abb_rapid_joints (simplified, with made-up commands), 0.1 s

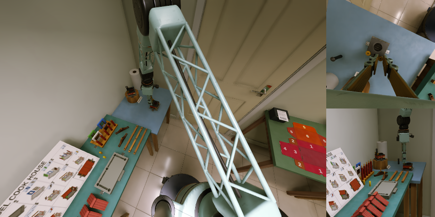R joints -44 61 93 0 26 -61, 629 582 91, 0 0 -100, -96 -26 0, 19. Torso joints 255. Camera 47 235 944, 53 20 -82, 35 -94 0
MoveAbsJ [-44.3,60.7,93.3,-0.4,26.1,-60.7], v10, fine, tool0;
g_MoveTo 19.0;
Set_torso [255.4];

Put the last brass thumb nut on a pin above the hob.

MoveAbsJ [-44.2,60.8,93.3,-0.3,26.0,-60.7], v10, fine, tool0;
g_MoveTo 10.5;
